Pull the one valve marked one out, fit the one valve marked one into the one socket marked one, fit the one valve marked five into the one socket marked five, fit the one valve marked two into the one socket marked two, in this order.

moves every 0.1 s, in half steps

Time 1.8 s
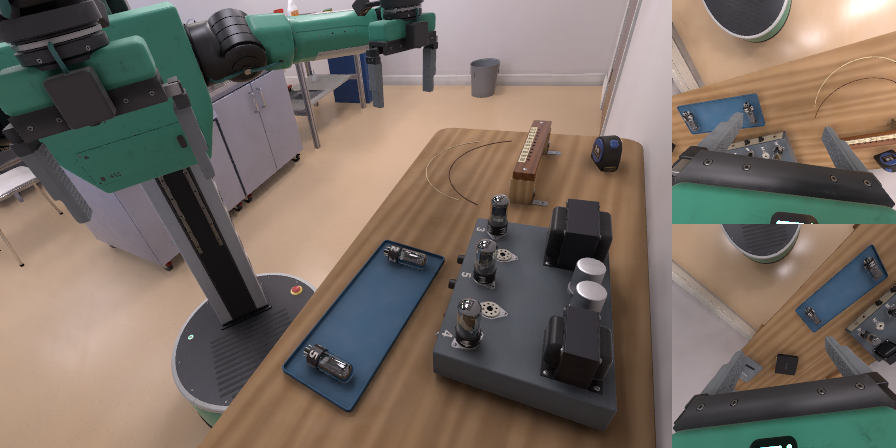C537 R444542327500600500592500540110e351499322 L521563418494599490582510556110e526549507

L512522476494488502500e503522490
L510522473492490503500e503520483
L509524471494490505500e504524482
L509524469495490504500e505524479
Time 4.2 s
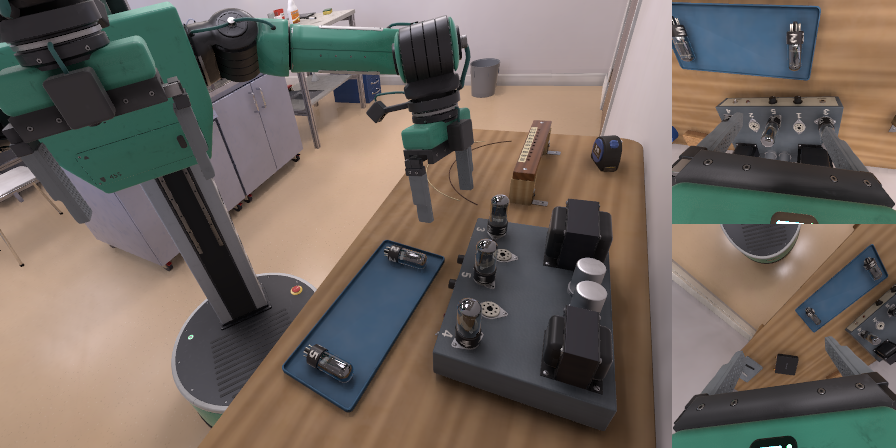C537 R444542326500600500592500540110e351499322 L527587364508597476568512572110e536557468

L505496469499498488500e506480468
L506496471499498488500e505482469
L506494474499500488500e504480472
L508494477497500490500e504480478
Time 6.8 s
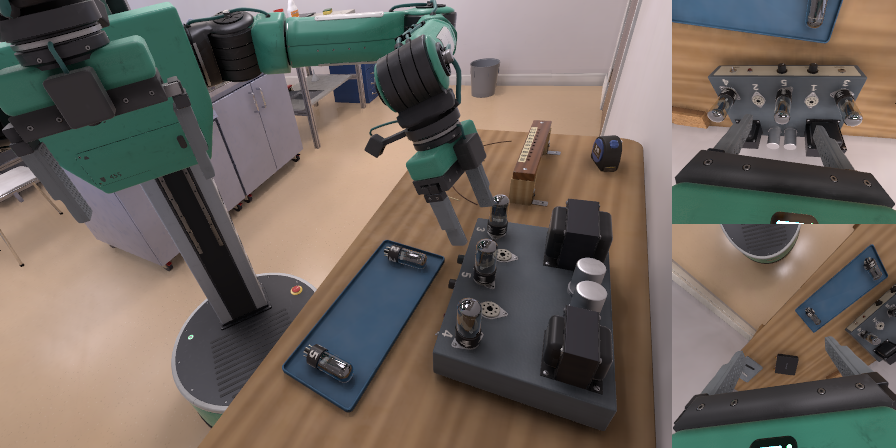C537 R444542327500600500592500540110e351499322 L533588350532591475562500578074e538545455

L505554486493484493460
L511574485495490496478
L517584485
L515570489
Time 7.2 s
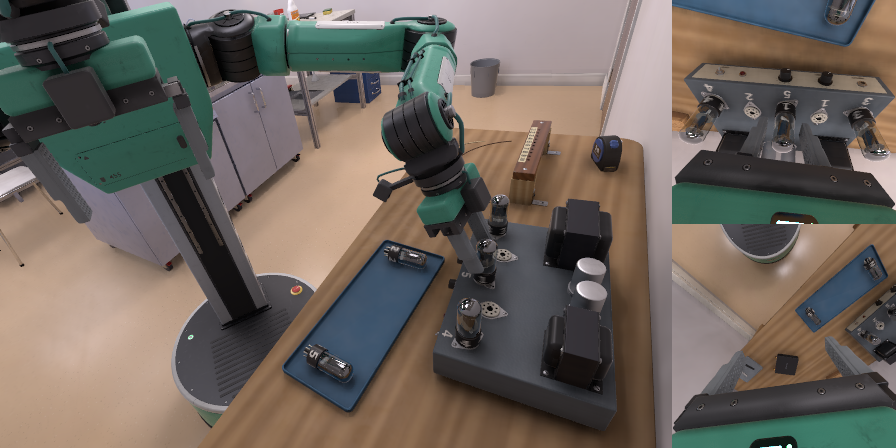C537 R444542326500600500592500540110e351499322 L536603347536590475557500582044e537551453

L508546494
R496498501 L503524498
L502512499500500500460
L500504500500500500460
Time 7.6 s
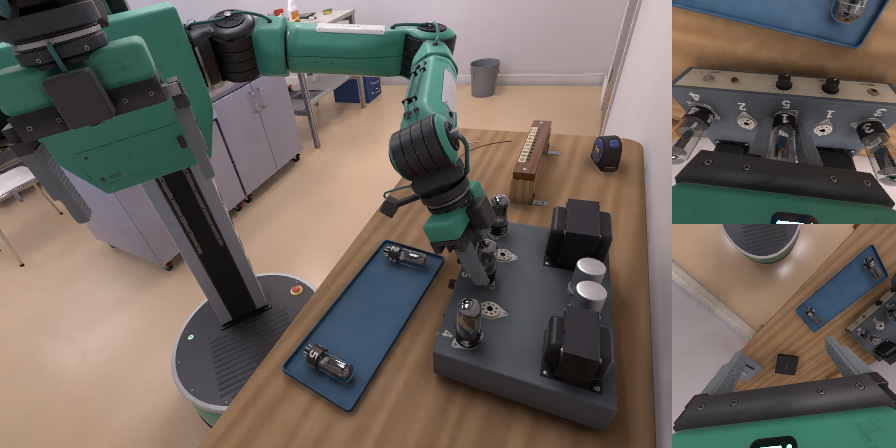C537 R444542327500600500592500540110e351499322 L537608346536590475557500582031e536554452

L499500498500500500490e501494494
L499500498500500500490
L499500498500500500490
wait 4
L499494498
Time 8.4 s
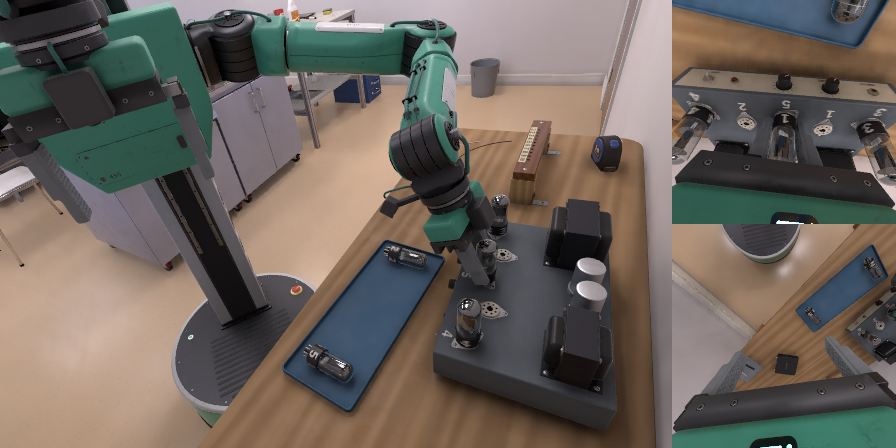C537 R444542326500600500592500540110e351499322 L537608346536590475557500582031e536553452

L499488498
L499480498
L499472498
L497464500
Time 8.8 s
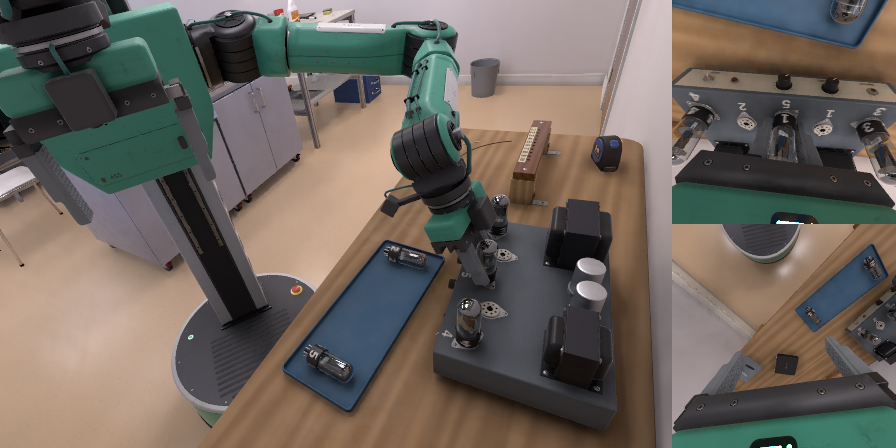C537 R444543326500600501592500540110e351499322 L537608346535591476557500582031e537552451

L497454500
L497444500
L497442500
L497470500
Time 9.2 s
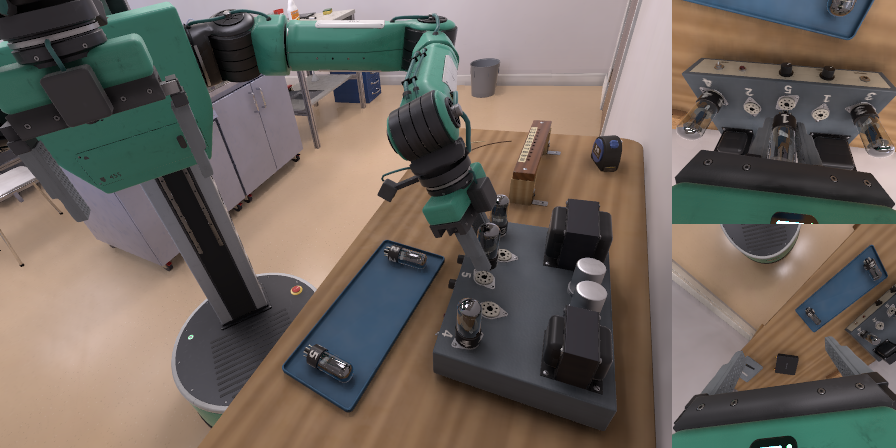C537 R443542327500600500592500540110e351499322 L537600346536590475557500582031e537550452

L499484498
L500492500
L497494502
hold
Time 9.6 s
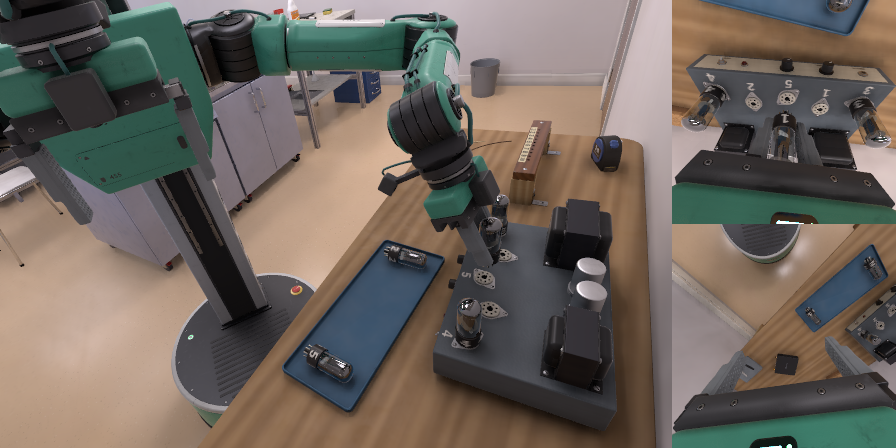C537 R444542326500600501592500540110e351499322 L537598346536590475557500582031e537550452

hold
L498498501506514501500
L500498503511530502500
L502496506518546504500
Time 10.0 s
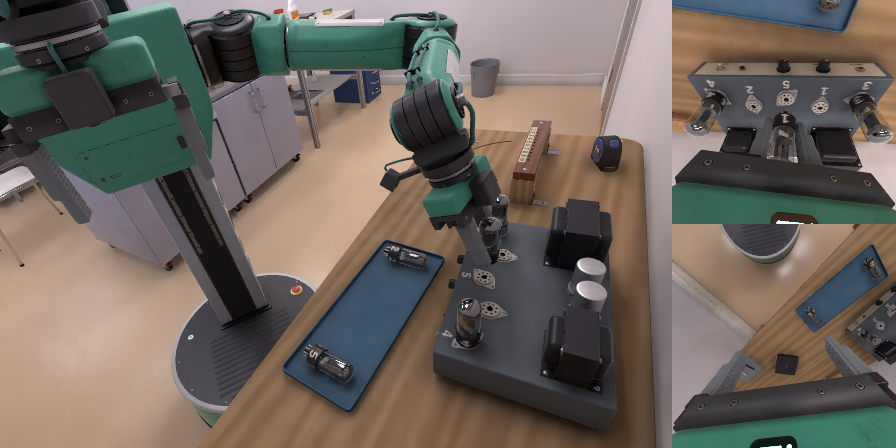C537 R444542326500600500592500540110e351499322 L537598346533591475565497576031e537549452

L504494509522558506500
L507494513523568508500
L509494513520574508500
L511492515517576510500e502488506
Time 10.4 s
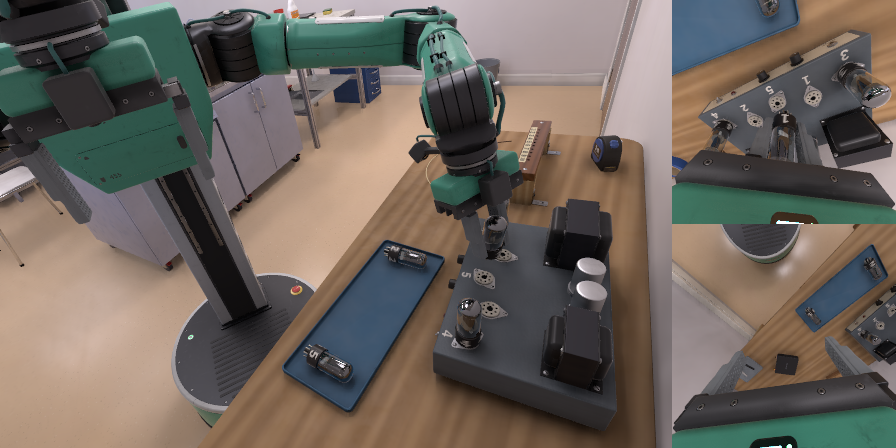C537 R444542326500600500592500540110e351499322 L539598348517596478592492537031e537547454

L511492515514578512500e501490502
L511492515511580512500e500496497
L512494516507580510500e500500493
L512494516503580510500e500500493
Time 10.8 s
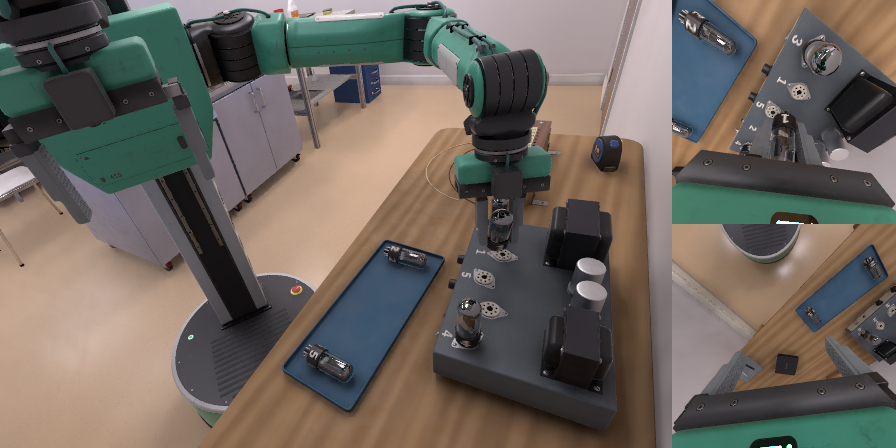C537 R444542326500600500592500540110e351499322 L542597351497598482598499481031e538546455

L512494516499580513500
L512496516496580515500
L512496516493580515500
L511498515489578515500
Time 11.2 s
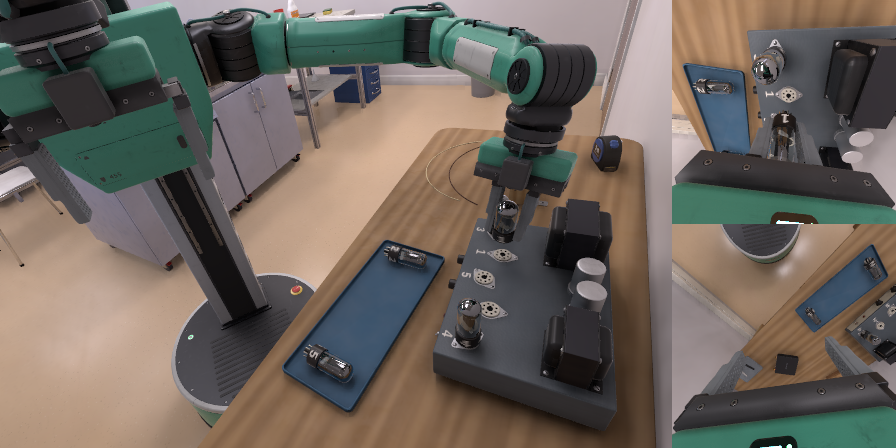C537 R444542326500600500592500540110e351499322 L545596354478597487572507431031e538547454

L509500513485576516500
L507504513483570515500
L504506509483560515500
L499510506488542511500e496506478
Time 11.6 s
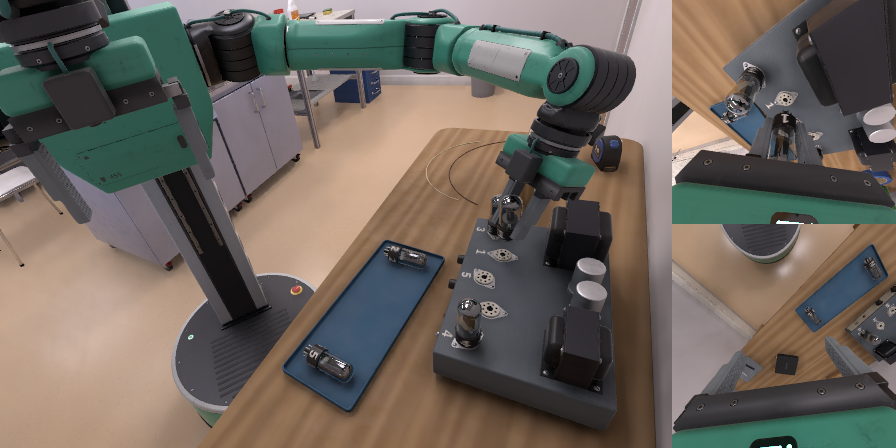C537 R444542326500600500592500540110e351499322 L547597357462592491529503404031e537549450

L498512504492524506500
L497508502496512501500
hold
hold
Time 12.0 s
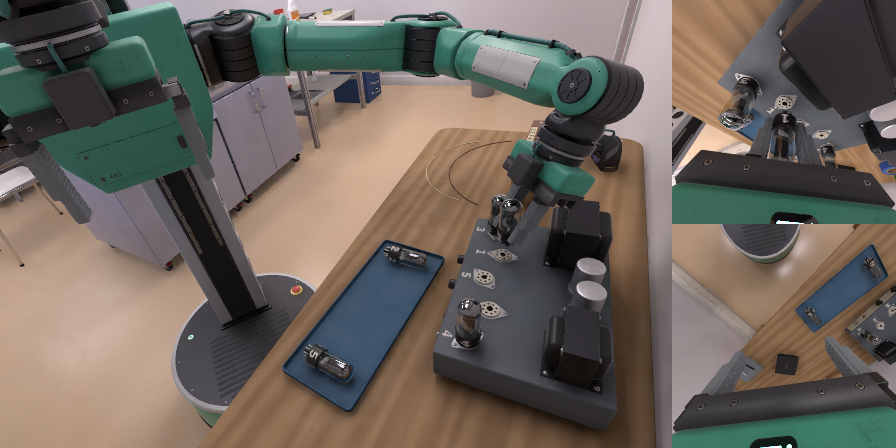C537 R444542326500600500592500540110e351499322 L547600357458591493517500401031e537550449

hold
L498512504498500504500
L497526507497500507500
L496526505
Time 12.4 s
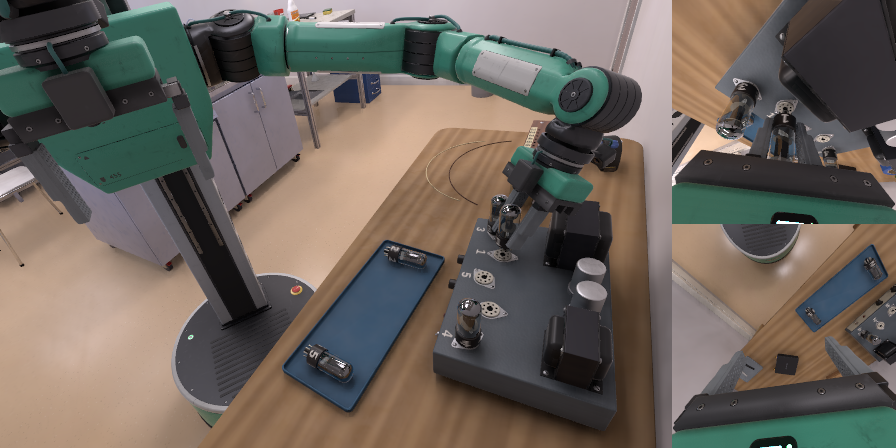C537 R444542326500600500592500540110e351499322 L547603358455589492517500401031e537551450

L493512500500498503500
L489504498
L490506500
L494506502
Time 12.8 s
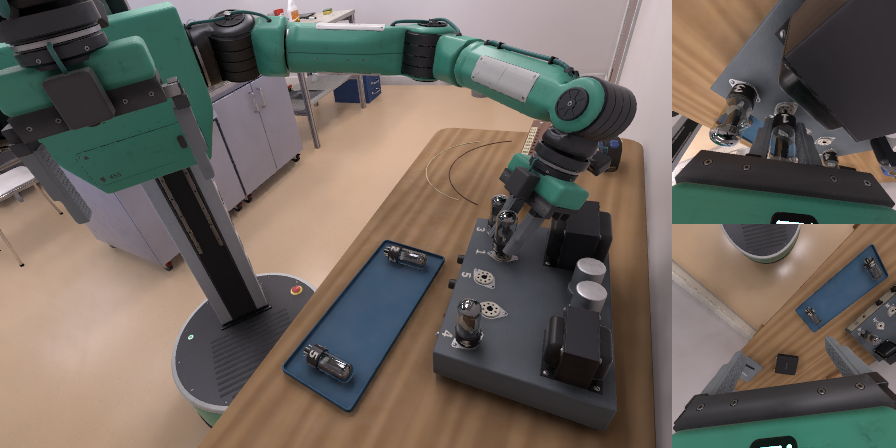C537 R444542326500600500592500540110e351499322 L546605357455589491518499402031e536552450

L498508501
L498514501
L498518501
hold
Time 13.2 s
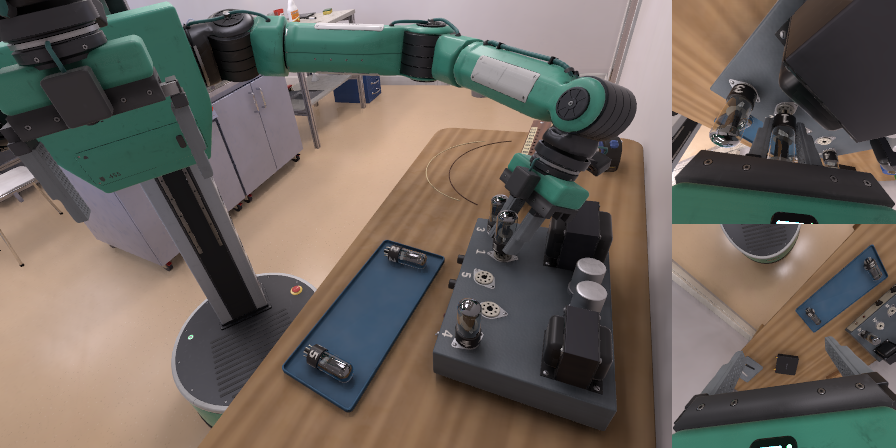C537 R443542327500600500592500540110e351499322 L546605357454588491518499402031e536552449

hold
L498508501
L498500501
hold
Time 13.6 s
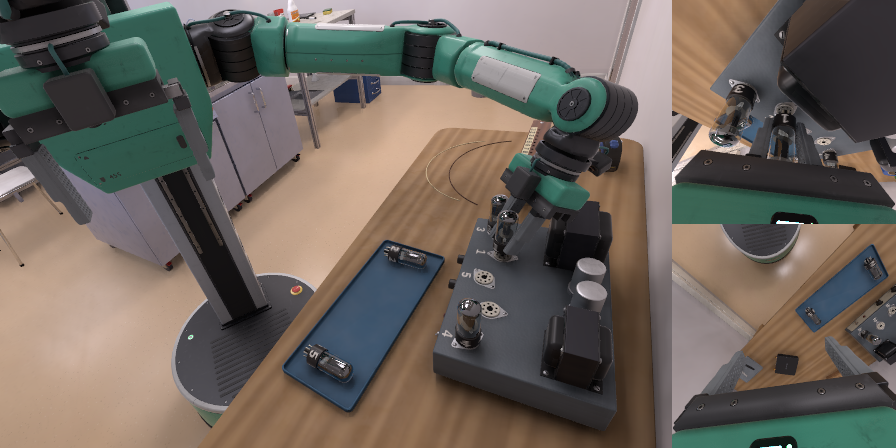C537 R444543326500600501592500540110e352499322 L546605357454589491518500402031e536552449

L498500504
L498502504
L500502503
L498502501
